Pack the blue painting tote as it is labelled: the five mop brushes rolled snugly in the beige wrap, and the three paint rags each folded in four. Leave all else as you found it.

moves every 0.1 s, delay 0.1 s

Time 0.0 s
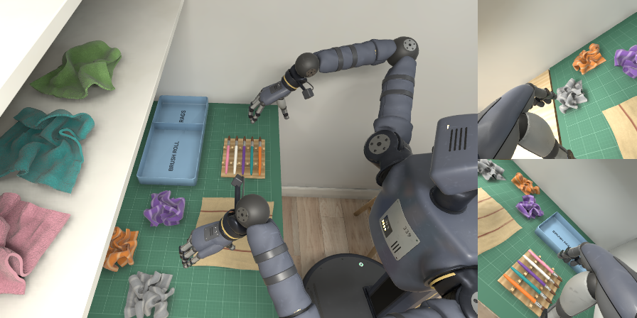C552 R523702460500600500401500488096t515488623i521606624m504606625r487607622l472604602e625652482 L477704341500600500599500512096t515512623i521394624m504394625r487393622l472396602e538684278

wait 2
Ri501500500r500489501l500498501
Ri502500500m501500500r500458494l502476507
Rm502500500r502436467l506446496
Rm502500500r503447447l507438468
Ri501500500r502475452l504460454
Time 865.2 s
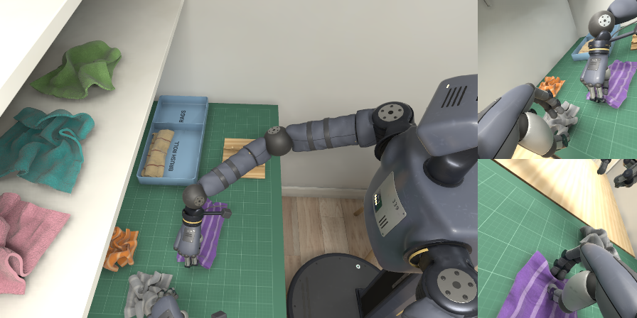C552 R462760362501600504476505403014t516536622i523565624m506565624r490542556l478542551e527697428 L457726313503594535565525428029t515475624i523431625m507431625r490460566l478461559e540677242

Rt500502500m500498500r500501499
Rt500502500i499497500m500497500
Rt500501500i500498500m500498500
hold
R500501501t500503499i500496499m500497499
R500501502t500504499
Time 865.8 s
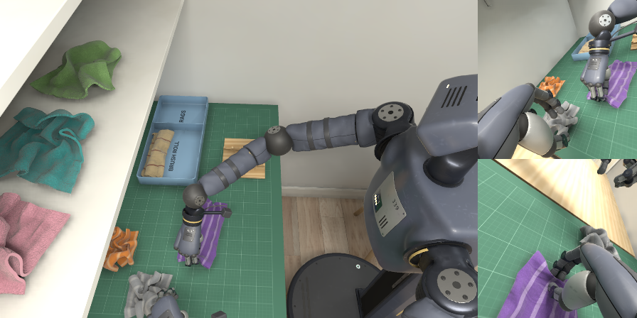C552 R462760362501600504476504403009t516538622i523562624m506561624r490543556l478542551e528697429 L457726313503594535565525428029t515475624i523431625m507431625r490460566l478461559e540677242

R501501503
Rt500503500
R501500502i500498500m500498500
R501501502500499500500
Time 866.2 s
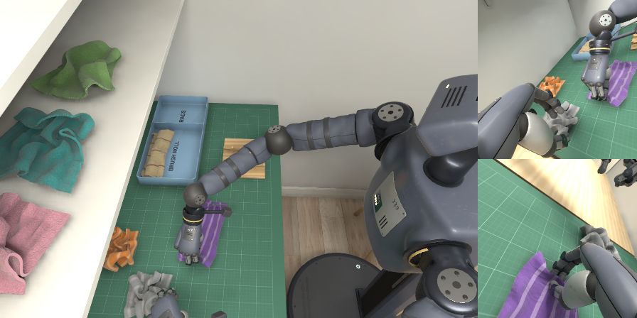C552 R462760363501600504476504403003t516541621i523560624m506559623r490543556l478542551e528697430 L457726313503594535565525429029t515475624i523431625m507431625r490460566l478461559e540677242

R501501503t500503499i500497500
R501501503499500500500i499496500m500497500
R501501503t500503499
R501502503t500504499i499496499m500497499
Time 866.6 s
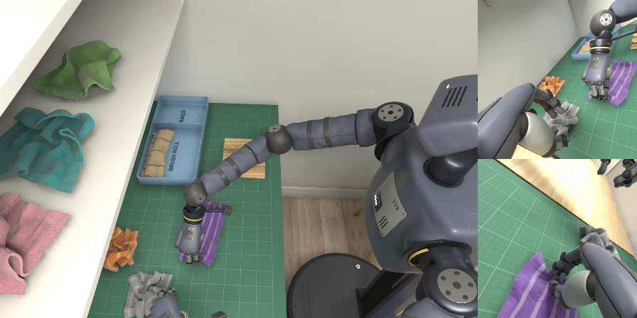C552 R462760363501600503477503403002t516542621i523559625m506558624r490543556l478542551e528697430 L457726313503594535565525429029t515475624i523431625m507431625r490460566l478461559e540677242

R501502503i500495499m500497499
R501502504
hold
Rt500505499m499496499
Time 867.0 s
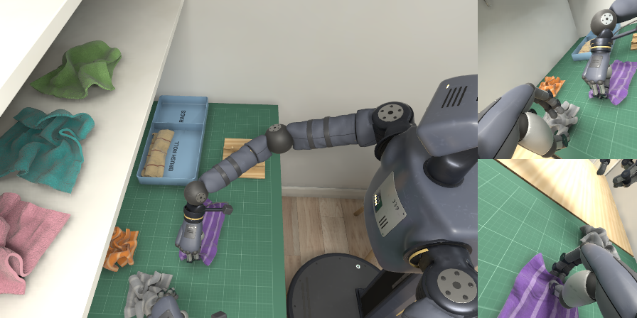C552 R463760364500600503477503403001t516542622i524559625m507558624r490543556l478542551e528697431 L457726313503594535565525429029t515475624i523431625m507431625r490460566l478461559e540677242

hold
Ri499495498
Rt500506498m500495498
hold
hold
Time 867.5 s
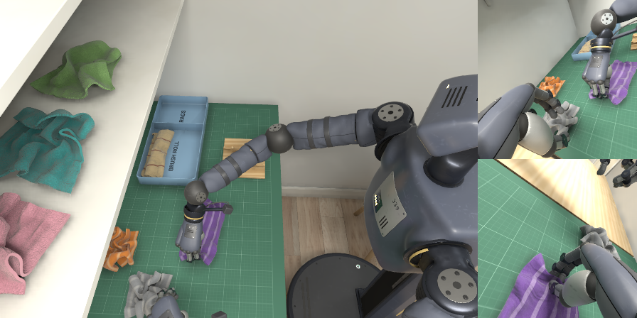C552 R463760364500600503477503403001t516542622i524558625m506558624r490543556l478542551e529697432 L457726313503594535565525429029t515475624i523431625m507431625r490460566l478461559e540677242

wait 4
R500501502
R500499502
R500497501
R500496501e498495502
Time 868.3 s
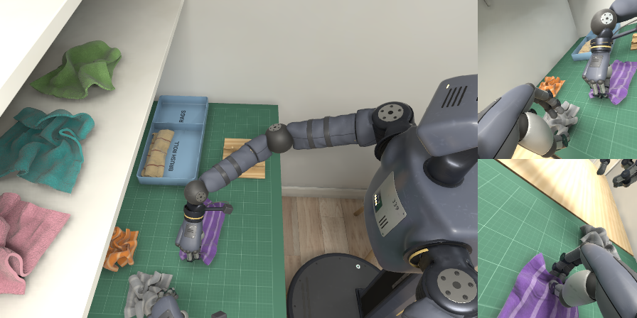C552 R463760365501600503477503403001t516542622i524558625m506558624r490543556l478542551e529697432 L457726313503594535565525429029t515475624i523431625m507431625r490460566l478461559e540677242

R500495500
R500494500
R501492502
R502490504501501500500
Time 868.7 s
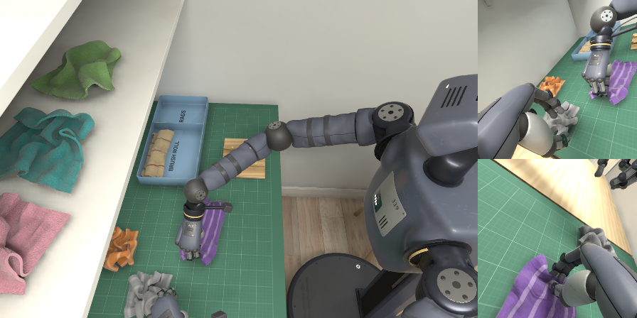C552 R463758365501600503476504403001t516542622i523558625m506557624r490543556l478542551e528696433 L457726313503594535565525428029t515475624i523431625m507431625r490460566l478461559e540677242

R502490505501502500500
R502490504501502499500
R502490504501502499500i499495499
R502490504
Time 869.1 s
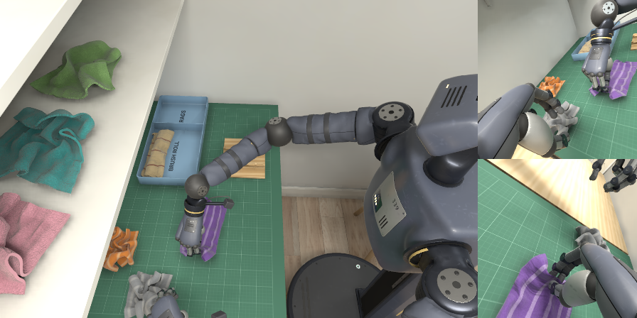C552 R463754367501600505474505403001t516542622i523558625m506557624r490543556l478542551e528694436 L457726313503594535565525428029t515475624i523431625m507431625r490460566l478461559e540677242

R502490504501501500500
R502490504501502500500i499494498
R501494503
hold
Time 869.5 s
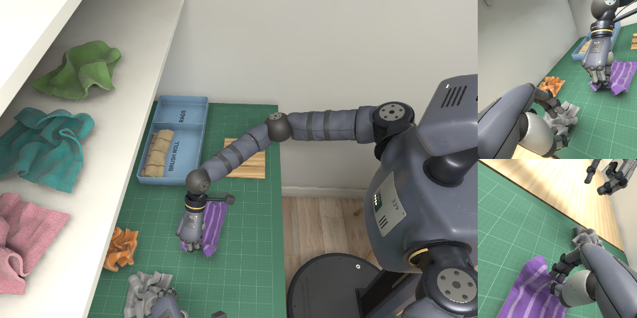C552 R464749368502600506472506404001t516542623i523558625m506557624r490543556l478542551e528691439 L457726313503594535565525429029t515475624i523431625m507431625r490460566l478461559e540677242

hold
hold
R501490505
R502481511499501500500
